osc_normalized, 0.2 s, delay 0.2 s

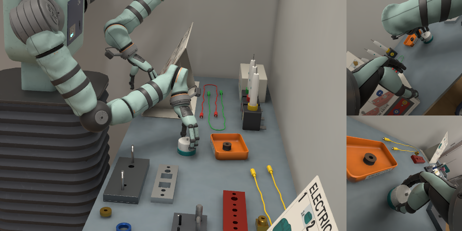R 460 -130 34, 1 0 -100, 39 -92 0, 45, tips 4 11 103, 20 66 105, 4 70 105. L 293 61 134, 0 0 -100, -99 14 0, 60, tips 13 -3 105, 18 -76 106, 4 -75 105. Base. Camera 465 -1408 672, -4 92 -40, 100 6 3

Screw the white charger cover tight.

[-0.004, -0.002, 0.000, -0.003, -0.004, -0.172, 0.28, 0.000, 0.000, 0.000, 0.000, 0.000, 0.000, 0.000, 0.000, 0.000, 0.000, 0.000, 0.000, 0.000, 0.000, 0.000, -0.50, 0.000, 0.000, 0.000, 0.000, 0.000, 0.000, 0.000, 0.000, 0.000, 0.000, 0.000, 0.000]
